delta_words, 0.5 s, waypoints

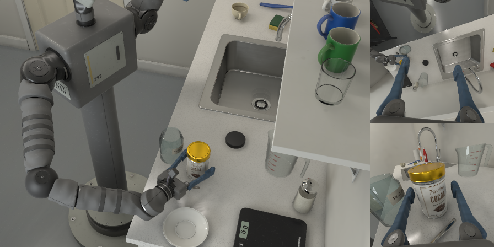R 67 1212 937, 65 8 76, 76 0 -65, 104. L 54 738 1283, 0 100 0, 65 0 76, 124. Camera 1276, 1 73 68, 100 -2 0

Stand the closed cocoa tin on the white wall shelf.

R right 1 down 1 away 2 tipaway 0 close 38
